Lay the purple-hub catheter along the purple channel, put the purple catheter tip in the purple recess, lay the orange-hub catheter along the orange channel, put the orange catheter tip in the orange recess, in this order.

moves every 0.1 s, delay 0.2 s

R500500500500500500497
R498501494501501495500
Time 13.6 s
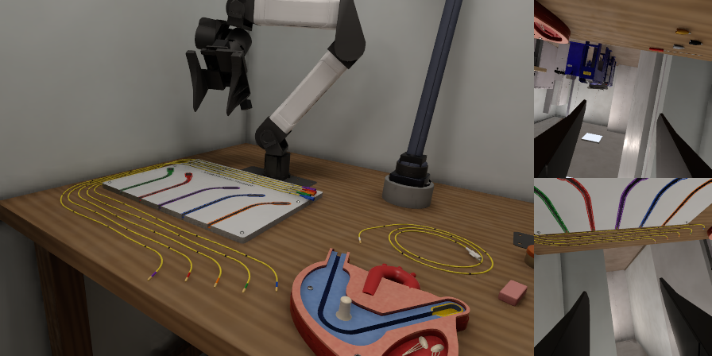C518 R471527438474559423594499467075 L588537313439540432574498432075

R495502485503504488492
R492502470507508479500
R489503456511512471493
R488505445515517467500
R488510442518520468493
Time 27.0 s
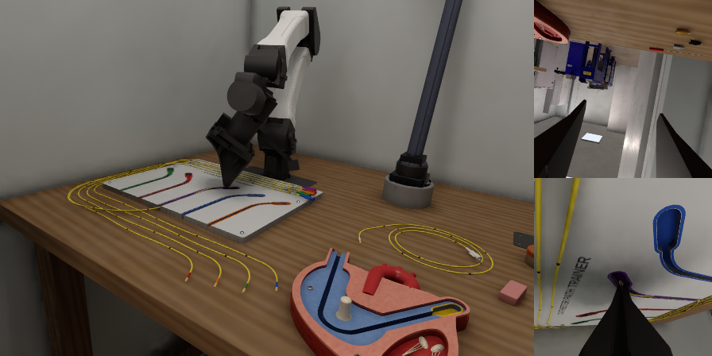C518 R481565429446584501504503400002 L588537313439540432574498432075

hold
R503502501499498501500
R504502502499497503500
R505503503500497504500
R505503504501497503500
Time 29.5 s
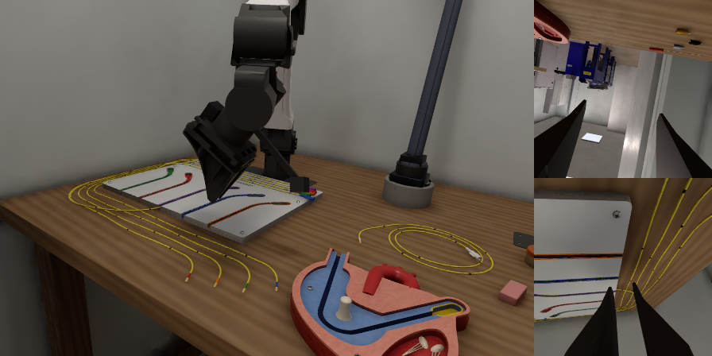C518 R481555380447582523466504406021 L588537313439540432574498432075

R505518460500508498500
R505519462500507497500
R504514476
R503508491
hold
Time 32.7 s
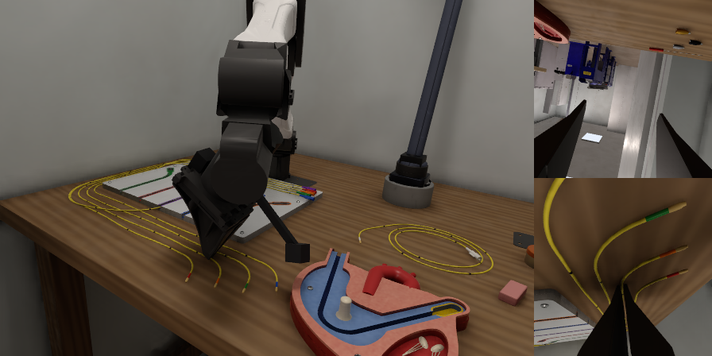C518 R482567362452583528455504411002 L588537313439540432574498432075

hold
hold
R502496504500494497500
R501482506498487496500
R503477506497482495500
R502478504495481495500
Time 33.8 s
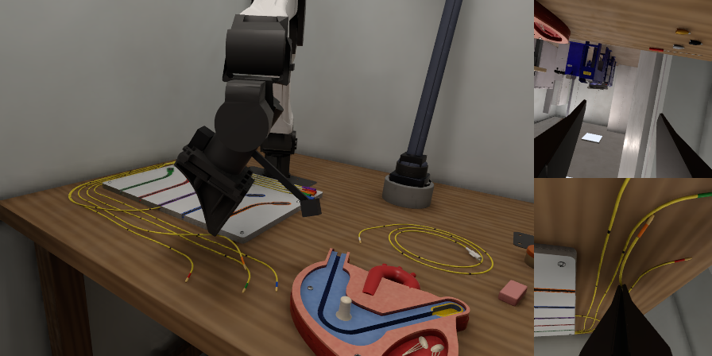C518 R482560368452588506495504400002 L588537313439540432574498432075

R498495512498480497500
R498495512498480497500
R498496511498480497500
R499497511498480497500
R499499510498480497500
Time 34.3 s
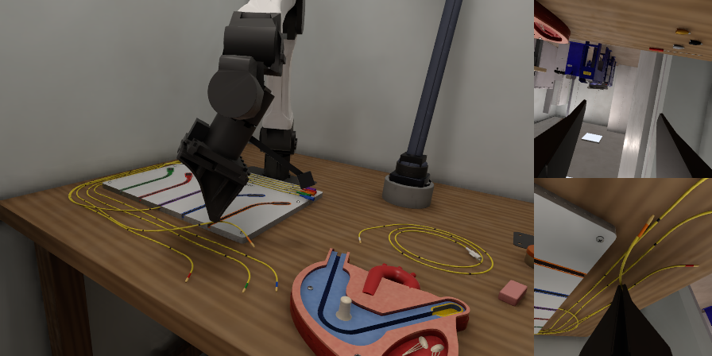C518 R481559374457590490529503404002 L588537313439540432574498432075

R499500510499480497500
R499500509499480498500
R499500509498480498500
R499500510498480498500
R499501509499480498500
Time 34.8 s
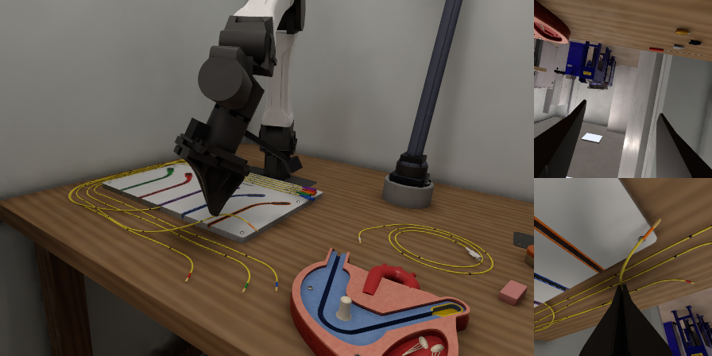C518 R481560380467592477560502420002 L588537313439540432574498432075

R499503509499480498500
R499505509499480498500
R499505509499481498500
R499502505498487499500
hold
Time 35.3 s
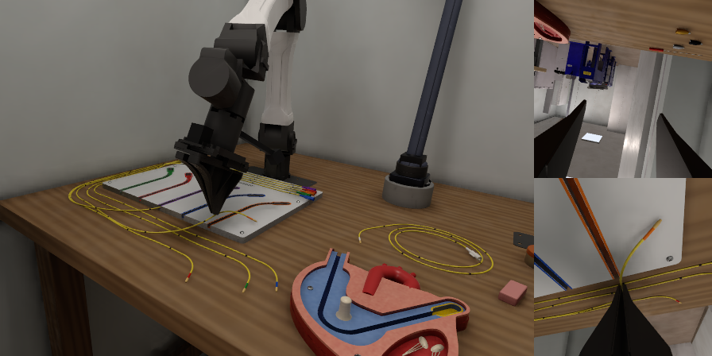C518 R481562385480593470583500444002 L588537313439540432574498432075

hold
hold
hold
hold
R500504500500499499500
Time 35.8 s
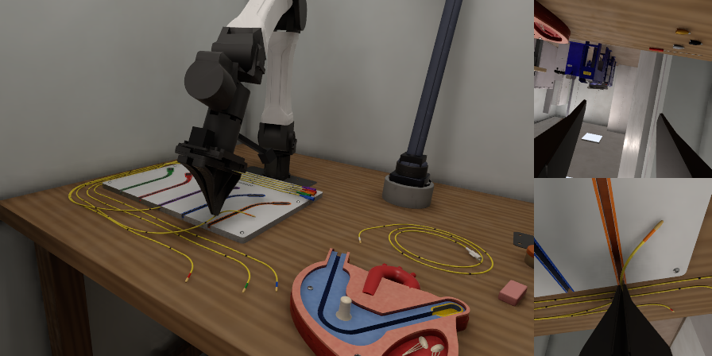C518 R481563385481593469585500447002 L588537313439540432574498432075

R502509501501499498500
R504509502
R505506503500500498500
R506505507500501499500
R507503511500502501500
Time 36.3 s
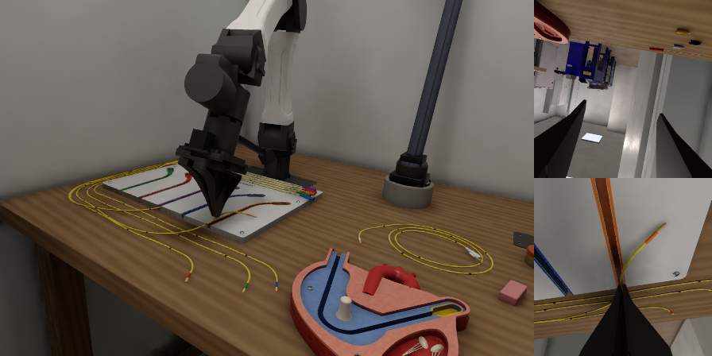C518 R482564386482593469585499448002 L588537313439540432574498432075

R510500517500503501500
R515499522501504500500
R517500526501505500500
R518500527501506500500
R516500526501507501500
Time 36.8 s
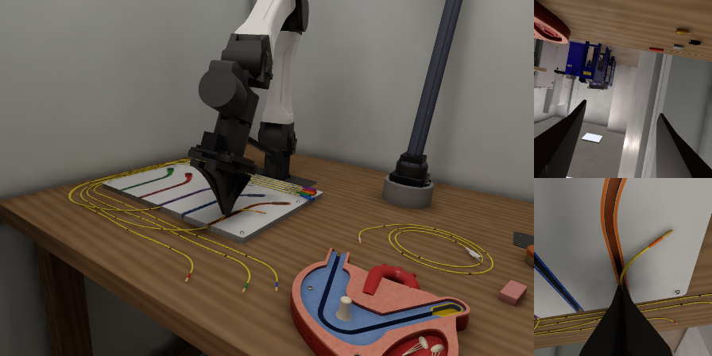C518 R487565394481594471583499443002 L588537313439540432574498432075

R515501524501508501500
R514501523501511501500
R512501521501512502500
R507501515501508502500
hold
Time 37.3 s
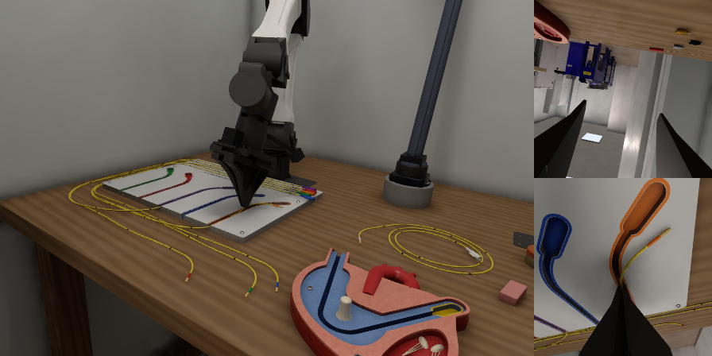C518 R493565402475593473573500432002 L588537313439540432574498432075

hold
R501501506502501500500
hold
R501501506502501500507
hold
hold
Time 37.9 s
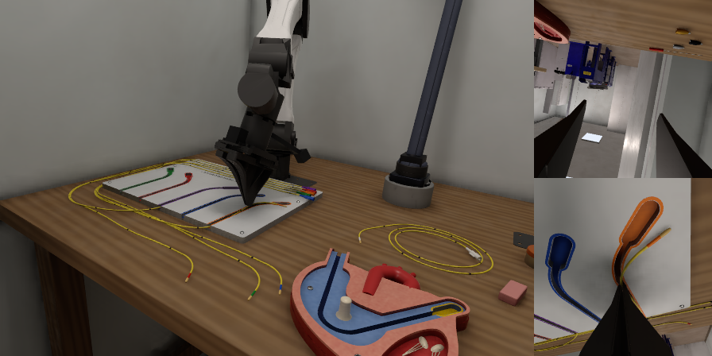C518 R494565403474593474571500430006 L588537313439540432574498432075

R501501505
R501501505501501501509
R504498506500504503500
R507495506498508506500
R510494504498513506500
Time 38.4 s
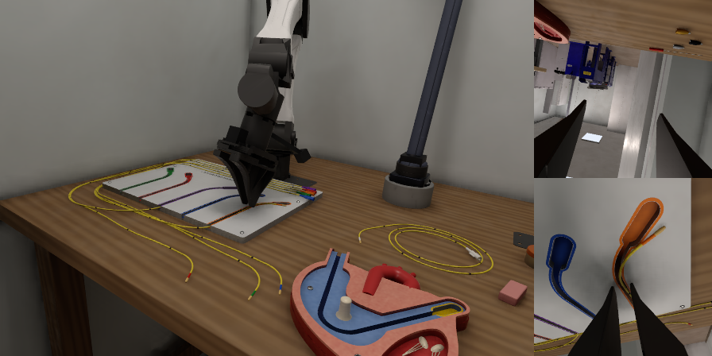C518 R494565404474593474571500429017 L588537313439540432574498432075

R511496503499517505500
R511496504500520504500
R510495502500520503500
R509495500500520503500
R508496501500520503500
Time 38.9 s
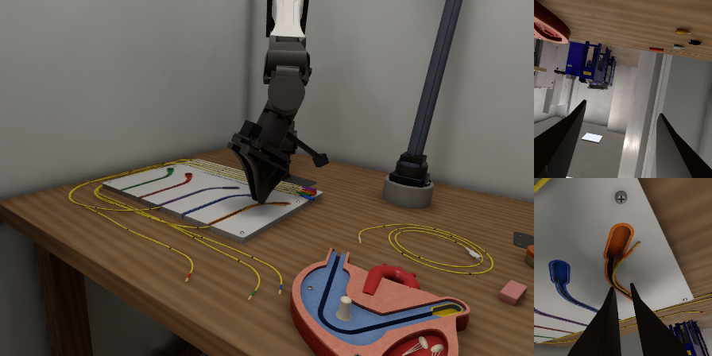C518 R499563405461590480551503414017 L588537313439540432574498432075

R508497501501520503500
R507497501501520503500
R507497501500520502500
R508497501500520502500
R509498501501520501500
